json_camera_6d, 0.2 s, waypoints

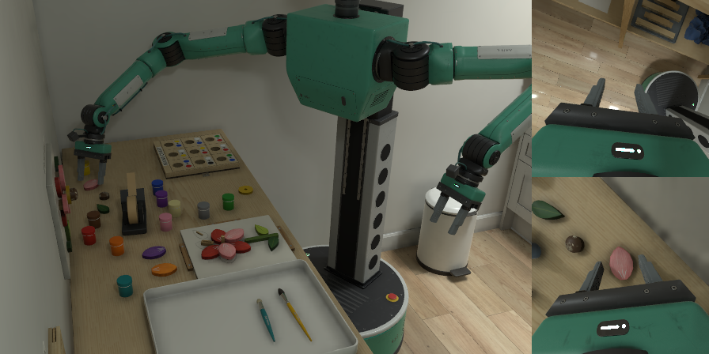R -577 6 1910, -12 98 15, -95 -16 29, 66. L 461 122 1502, -37 89 25, -48 -42 77, 56. Base. Camera 936, 1 -88 -47
{"right": {"position": [-0.577, 0.006, 1.910], "rotation": [-0.304, 0.106, -0.947, -0.945, -0.158, 0.285], "gripper": 0.066}, "left": {"position": [0.461, 0.122, 1.502], "rotation": [-0.797, -0.169, -0.580, -0.475, -0.416, 0.775], "gripper": 0.056}, "base": [0.000, 0.000, 0.000]}

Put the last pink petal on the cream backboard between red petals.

{"right": {"position": [-0.578, 0.017, 1.912], "rotation": [-0.304, 0.104, -0.947, -0.945, -0.160, 0.286], "gripper": 0.066}, "left": {"position": [0.461, 0.121, 1.502], "rotation": [-0.797, -0.169, -0.580, -0.475, -0.417, 0.775], "gripper": 0.056}, "base": [0.000, 0.000, 0.000]}
